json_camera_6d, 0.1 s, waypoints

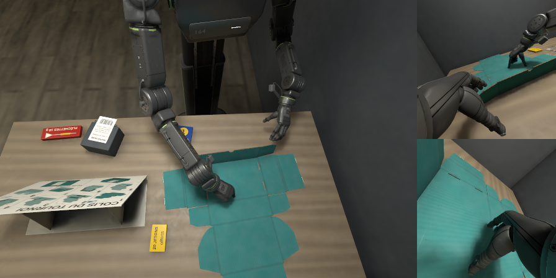R 61 211 807, -3 44 90, 93 35 -14, 56, tips 11 -8 104, 12 83 106, 6 38 53, -9 36 47, -19 35 43. L 251 -40 842, -47 56 68, -16 -81 56, 81, tips 13 8 104, 18 -86 105, 3 -88 106, -10 -87 102, -23 -84 88. Base. Camera 829, 4 -43 -90
{"right": {"position": [0.061, 0.211, 0.807], "rotation": [0.375, -0.829, 0.415, 0.927, 0.350, -0.137], "gripper": 0.056, "thumb": [0.011, -0.008, 0.104], "index": [0.012, 0.083, 0.106], "middle": [0.006, 0.038, 0.053], "ring": [-0.009, 0.036, 0.047], "little": [-0.019, 0.035, 0.043]}, "left": {"position": [0.251, -0.040, 0.842], "rotation": [-0.867, -0.156, -0.474, -0.160, -0.812, 0.561], "gripper": 0.081, "thumb": [0.013, 0.008, 0.104], "index": [0.018, -0.086, 0.105], "middle": [0.003, -0.088, 0.106], "ring": [-0.010, -0.087, 0.102], "little": [-0.023, -0.084, 0.088]}, "base": [0.000, 0.000, 0.000]}

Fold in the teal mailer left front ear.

{"right": {"position": [0.059, 0.215, 0.821], "rotation": [0.383, -0.830, 0.404, 0.923, 0.364, -0.127], "gripper": 0.042, "thumb": [0.012, 0.003, 0.107], "index": [0.012, 0.077, 0.108], "middle": [0.006, 0.038, 0.053], "ring": [-0.009, 0.036, 0.047], "little": [-0.018, 0.034, 0.044]}, "left": {"position": [0.251, -0.037, 0.845], "rotation": [-0.867, -0.157, -0.472, -0.157, -0.815, 0.558], "gripper": 0.081, "thumb": [0.012, 0.006, 0.104], "index": [0.018, -0.087, 0.105], "middle": [0.003, -0.089, 0.106], "ring": [-0.010, -0.084, 0.102], "little": [-0.023, -0.085, 0.088]}, "base": [0.001, 0.000, 0.001]}
